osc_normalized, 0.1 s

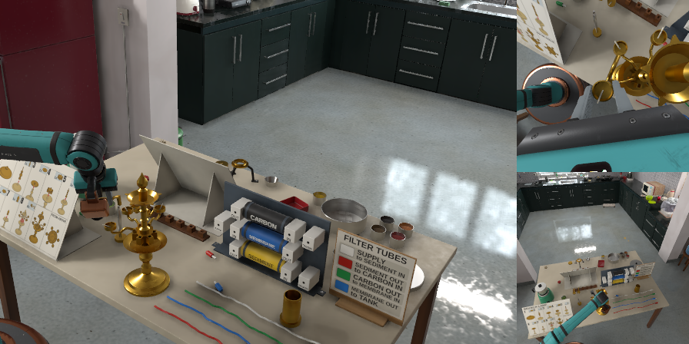R 450 -213 304, 24 32 -92, 88 -47 7, 35. Base. Camera -71 -1615 1173, 54 70 -46, 81 -59 5

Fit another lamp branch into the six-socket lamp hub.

[-0.006, -0.138, -0.046, 0.002, 0.014, 0.033, 0.98, 0.000, 0.000, 0.000]
